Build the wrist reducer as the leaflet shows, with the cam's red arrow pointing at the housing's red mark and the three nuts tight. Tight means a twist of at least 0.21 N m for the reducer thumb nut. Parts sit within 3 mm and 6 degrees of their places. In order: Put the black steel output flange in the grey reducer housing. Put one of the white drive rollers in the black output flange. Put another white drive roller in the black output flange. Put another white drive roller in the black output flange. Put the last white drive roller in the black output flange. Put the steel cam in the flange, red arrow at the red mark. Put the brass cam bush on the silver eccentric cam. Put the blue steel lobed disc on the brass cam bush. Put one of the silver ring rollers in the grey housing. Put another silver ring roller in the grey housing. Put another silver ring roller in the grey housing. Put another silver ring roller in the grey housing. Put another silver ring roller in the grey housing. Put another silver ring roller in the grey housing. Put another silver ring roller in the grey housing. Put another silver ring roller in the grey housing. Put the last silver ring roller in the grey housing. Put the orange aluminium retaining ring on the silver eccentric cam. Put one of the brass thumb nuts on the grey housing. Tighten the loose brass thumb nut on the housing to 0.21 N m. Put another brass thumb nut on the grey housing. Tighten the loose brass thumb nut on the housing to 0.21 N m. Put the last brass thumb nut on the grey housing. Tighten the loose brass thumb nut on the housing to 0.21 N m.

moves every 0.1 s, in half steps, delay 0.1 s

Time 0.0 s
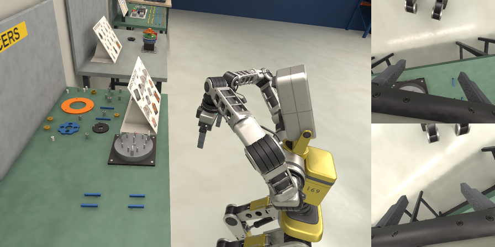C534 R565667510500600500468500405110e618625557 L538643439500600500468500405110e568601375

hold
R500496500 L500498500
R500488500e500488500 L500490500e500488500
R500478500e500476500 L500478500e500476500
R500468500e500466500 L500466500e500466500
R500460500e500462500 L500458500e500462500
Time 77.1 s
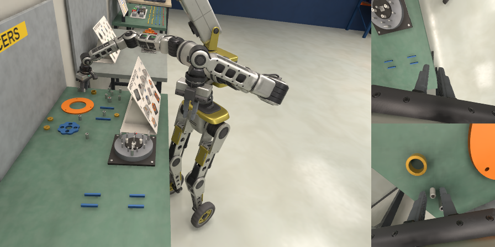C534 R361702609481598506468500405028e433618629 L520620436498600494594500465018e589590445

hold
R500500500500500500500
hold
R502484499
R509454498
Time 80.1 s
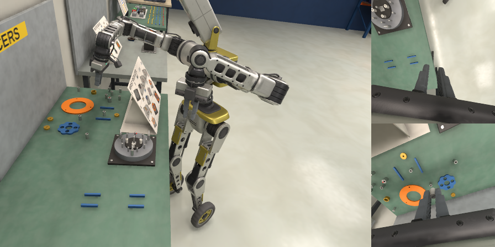C534 R416643519480598502494500400011e429591590 L520620436498600494594500465018e589589445

R575508417498494500500
R578520424498494500500
R579538434500492500500e524506432
R580556449500492500500
R578570465498492500500
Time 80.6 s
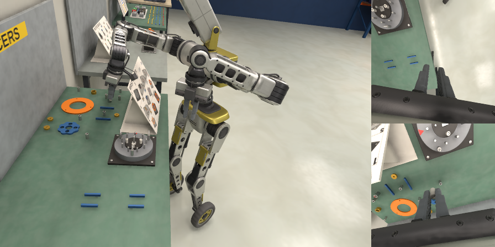C534 R436648498480598500500500400011e435591569 L520620436498600494594500465018e589589445

R575578477498494500500
R574582481500494500500
R570584484500494500500
R563582486500494500500
R545576490
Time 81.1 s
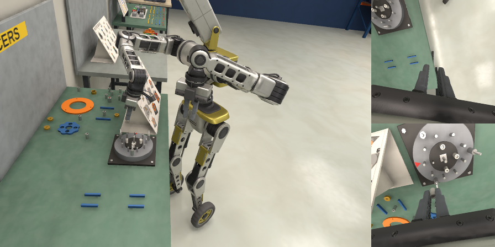C534 R457669491480598499506500400011e440600557 L520620436498600494594500465018e589589445

R524568493499498498500
R509548498
R502522500
hold
hold
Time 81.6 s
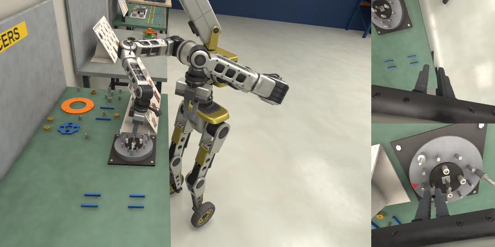C534 R463683490481598498508500400011e442608552 L520620436498600494594500465018e589589445

hold
R499504496501500502500
R499508494
R499510496
R498510500
R500516500
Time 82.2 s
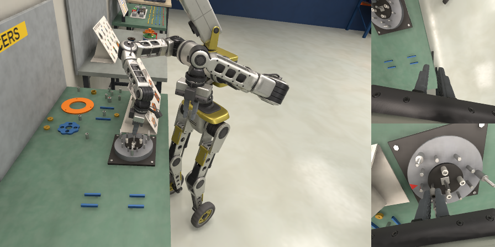C534 R463685489480598499508501400011e443609551 L520620436498600495594500465018e589589445

R500520500
R500526500
R500520500
hold
R500504500
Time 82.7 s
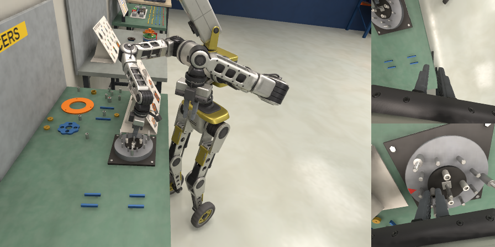C534 R463690489480598499508501400011e444612551 L520620436498600495594500465018e589589445

hold
hold
R500500500500500500510
R500500500500500500508
hold
hold
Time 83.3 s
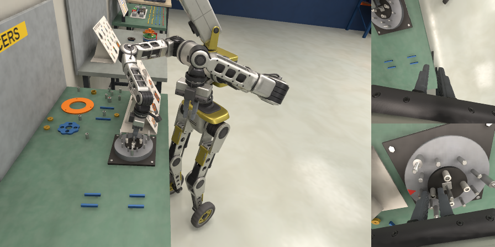C534 R463690489480598499508501400018e444612550 L520620436498600494594500465018e589589445

R500494500
R500470500
R496442501
R474430504500504502500
R448436510500510502500
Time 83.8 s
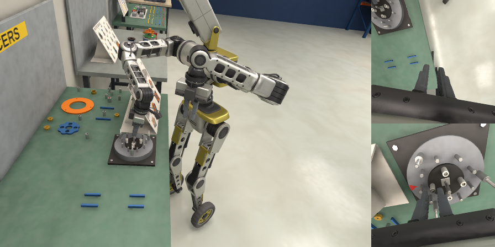C534 R463684489480598499508500400019e443609551 L520620436498600495594500465018e589589445

R422452517500514502500
R403466520501516502500
R394472522501518502500
R394472522499520504500
R396474525499520504500
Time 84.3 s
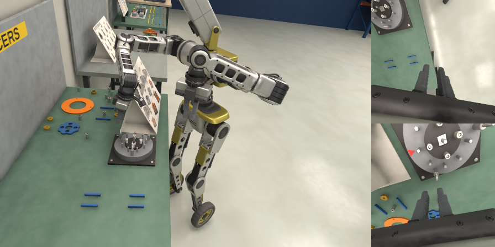C534 R442671493478598502495500400019e437602561 L520620436498600495594500465018e589589445

R398476531501520504500
R401478544501520504500
R408482558501520504500e483486547
R421488574501520504500
R433494585501520504500
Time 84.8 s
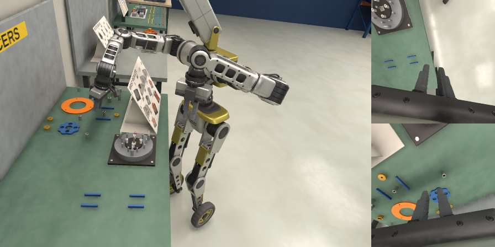C534 R415665504475597506476500403019e432600572 L520620436498600495594500465018e589589445

R441498593501520502500
R448502597501520502500
R460506601501520504500
R473514607503520503500
R491522607503520503500
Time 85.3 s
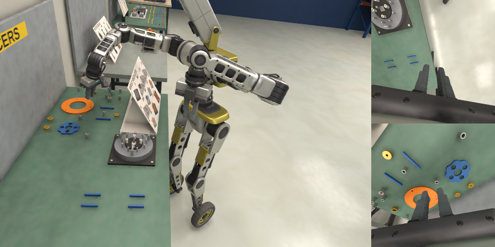C534 R399665529474596511459500409019e427599592 L520620436498600495594500465018e589589445

R506530604501520502500
R521536602501520502500e509510584
R532538600503520503500e514512581
R537540597503520503500e517518576
R537542595503520503500e522520579
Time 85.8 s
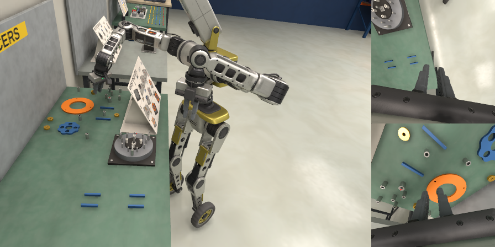C534 R402673557474595518443500418019e429602616 L520620436498600495594500465018e589589445

R537542597501520502500e528522574
R534542592502518500500
R522544571502512500500
R508544545502508500500
R501528521
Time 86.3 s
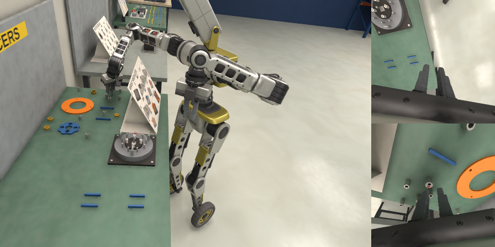C534 R410684581476594523430500428019e436608635 L520620436498600495594500465018e589589445

hold
R500500500
hold
R498504500500500500519
R495518505500502500500
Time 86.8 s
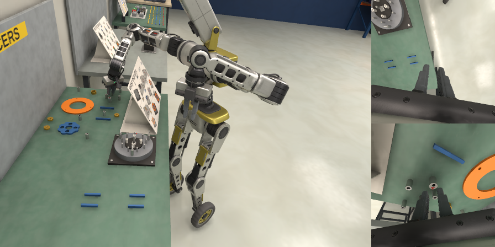C534 R411688584476594524429500430023e436609636 L520620436498600494594500465018e589589445

R491534510500504500500
R489540512500504500500
R489540510
R492534508
R492528506
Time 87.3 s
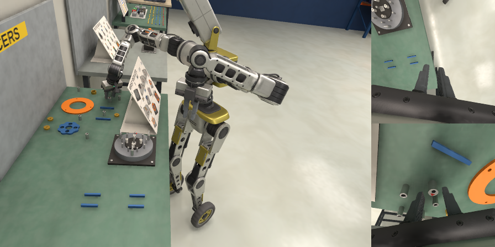C534 R408697586477594525427500431038e435611634 L520620436498600494594500465018e589589445

R495516505
hold
hold
hold
R500500500500500500463
hold
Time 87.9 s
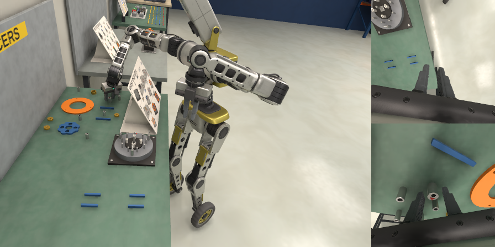C534 R407700587477594525427500431038e435612634 L520620436498600494594500465018e589589445

hold
hold
R505484497
R511458488
R511442470
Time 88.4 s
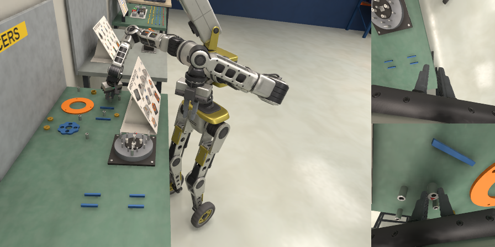C534 R408698586477594525427500431021e435612634 L520620436498600494594500465018e589589445

R505442446500502500500
R494452422
R483468406500504500500
R479478396500504500500
R480482395
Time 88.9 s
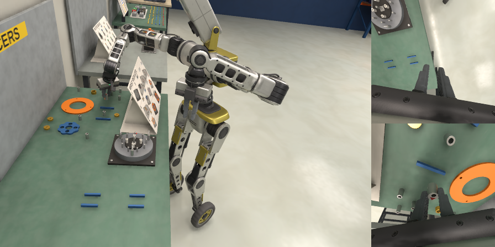C534 R407685568477594525426500433021e431608623 L520620436498600494594500465018e589589445

R480482395500502500500
R477482396
R482482395500504502500
R492482395
R510480398500502500500
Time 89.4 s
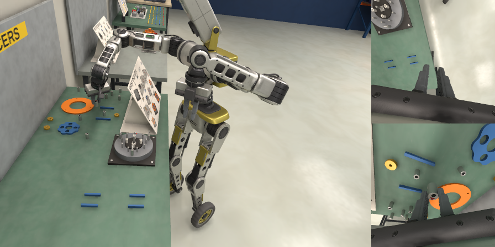C534 R402681539478594527424500435021e426607595 L520620436498600494594500465018e589589445

R529480402498502500500
R552480412498504501500
R572484422500504502500
R584484433
R588486439500502500500
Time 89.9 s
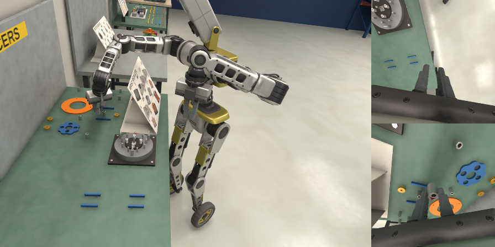C534 R415676515478594527422500437021e431607572 L520620436498600494594500465018e589589445

R590486441500504500500
R590486441500504500500
R590486439
R590486441500504498500
R590486441
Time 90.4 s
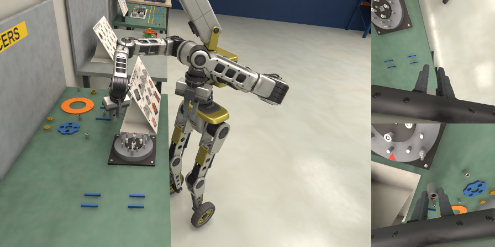C534 R439672499479594527420500439021e439607556 L520620436498600494594500465018e589589445

R590486441500504500500
R586490442
R581498445498502500500
R561516459498502500500
R529540482
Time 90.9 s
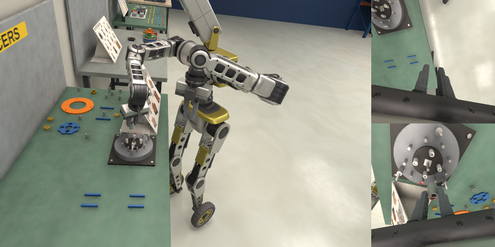C534 R462670484480594528419500442021e455608540 L520620436498600494594500465018e589589445

R505542497
R498522500
hold
R500500500
hold
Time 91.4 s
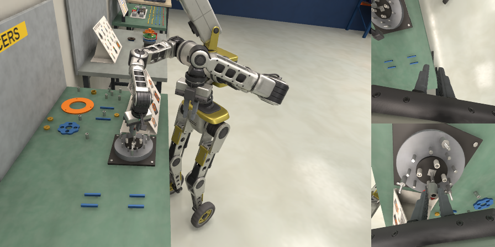C534 R464676483480594528418500442021e459612537 L520620436498600494594500465018e589589445

R498504500
R500508498502500500500
R501512496
R500512498
R500512500
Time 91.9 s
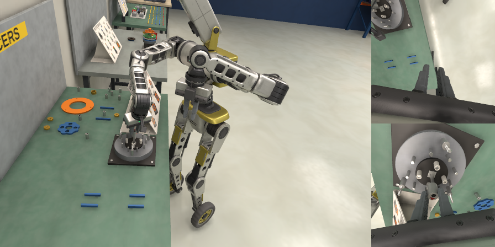C534 R464679483480594529418500442021e460613536 L520620436498600495594500465018e589589445

R500516500
R500522500
R500528500
R500532500
R500530500
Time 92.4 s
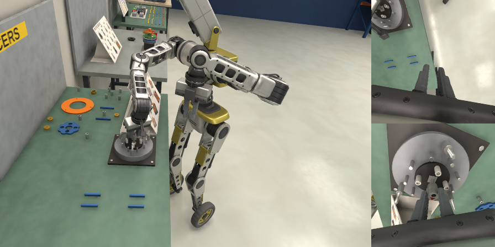C534 R464684483480594529418500442021e461616536 L520620436498600494594500465018e589589445

R500520500
hold
hold
hold
R500500500500500500510
R500500500500500500505
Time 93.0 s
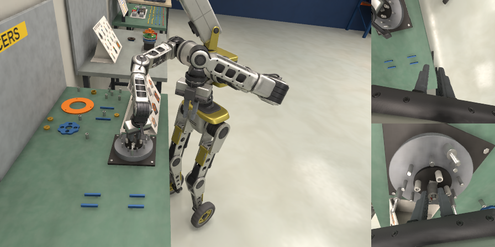C534 R464688483480594529418500442021e461619536 L520620436498600494594500465018e589589445

hold
hold
R500484500
R500454500
R483438510500502500500
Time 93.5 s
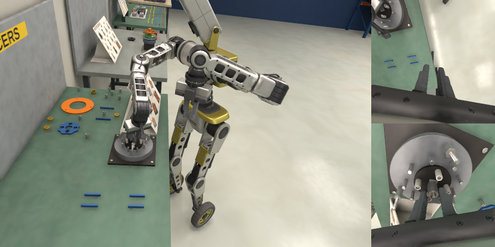C534 R464685483480594529418500442026e461618536 L520620436498600495594500465018e589589445

R454444530500504500500
R429458547500506498500
R415470554500508498500
R410478559500510500500
R410480561502510500500
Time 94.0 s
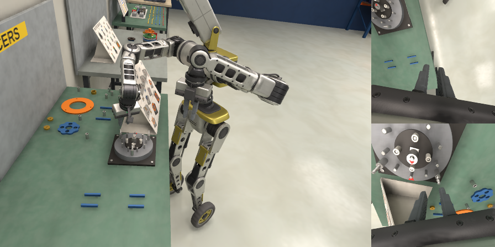C534 R448673493482594529416500446026e449609545 L520620436498600495594500465018e589589445

R409482563502508500500
R411482565500508500500e456482564
R416486570500508500500e461478569
R420488576500508500500e463488569
R426492579500510500500e466496572
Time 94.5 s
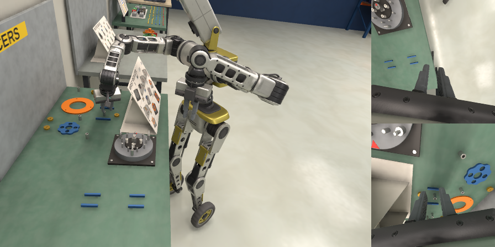C534 R424669511484594530412500453026e436604563 L520620436498600495594500465018e589589445

R431496584500510500500e471492577
R434500589502508500500
R436498590502508500500
R436500590500508500500
R435500592500508500500
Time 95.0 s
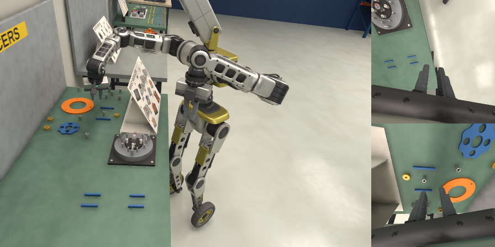C534 R406668534487594532408501461026e428603584 L520620436498600495594500465018e589589445

R439504592500508500500
R443510593500510500500
R448516597500510500500
R456524599502508500500
R464530598500508502500
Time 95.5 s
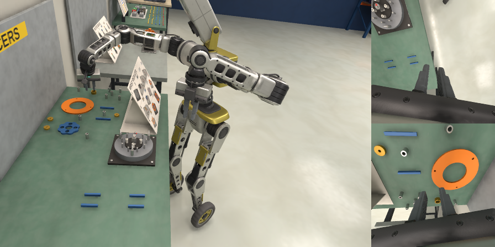C534 R390671559490594532405501469026e427605603 L520620436498600495594500465018e589589445

R468536599500508502500
R472542600500508500500
R477544599500508500500
R477542599500508500500e516506547
R477542599500510500500e515506543
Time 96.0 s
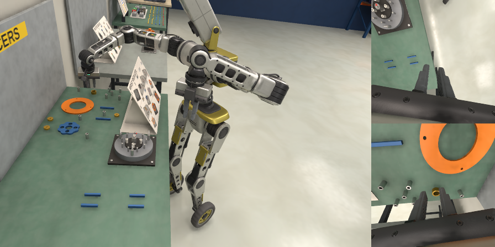C534 R382681586492594533403500475026e430609621 L520620436498600495594500465018e589589445

R478542585500508500500e511512533
R485546564502504500500
R491536537
R496518516
hold
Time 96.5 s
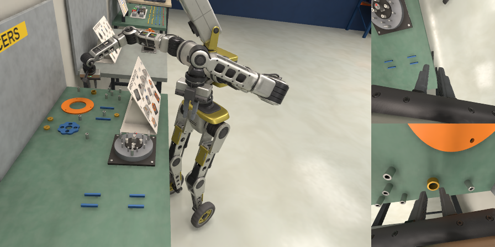C534 R378692603494594534402500480026e432612628 L520620436498600495594500465018e589589445

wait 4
R500498498
hold
hold
hold
R500526510500500500522
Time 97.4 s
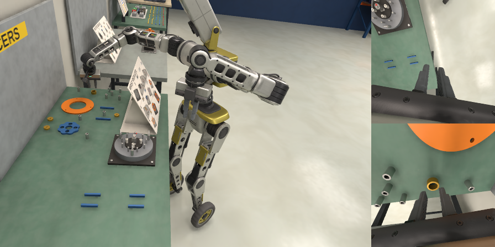C534 R378691603493594534402500480026e432612628 L520620436498600494594500465018e589589445

R498550518
R495554519
R496542516
R500522510
hold
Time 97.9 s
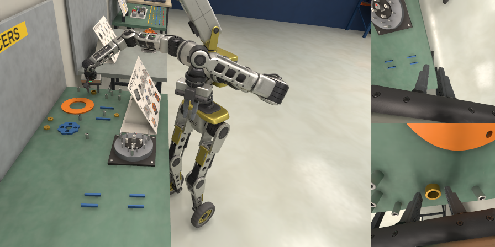C534 R377702607494594534402500480048e432616626 L520620436498600494594500465018e589589445

R500500500
hold
R500500500500500500460
R500500500500500500460
R500500500500500500460
hold
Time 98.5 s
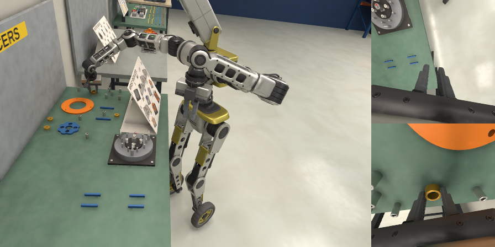C534 R377702607493594534402500480031e432616626 L520620436498600494594500465018e589589445

R500496498
R502472490
R503444478
R501426461500498500500
R500420449500494500500
R498418438500490500500
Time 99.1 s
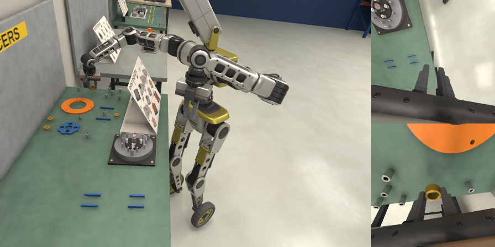C534 R378690601493594533402500479031e432613628 L520620436498600494594500465018e589589445

R496416431500488500500
R497418427500486500500
R500420424500486500500
R509428420500486498500e488468454
R518438414500486498500
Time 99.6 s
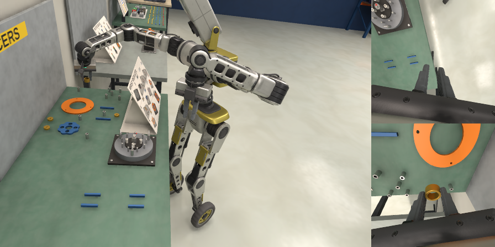C534 R378668582488594532406500467031e430606621 L520620436498600494594500465018e589589445

R533456411500486500500
R546470408500486500500
R555484408500486500500
R559494409500486500500
R562502410500486500500
